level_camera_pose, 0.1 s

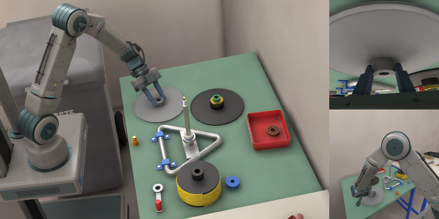R -186 1354 1521, 44 74 -51, 76 0 65, 37. Camera 1379, -8 68 73, 99 12 0
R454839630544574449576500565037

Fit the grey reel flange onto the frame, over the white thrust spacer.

R454836630544574449576500565027
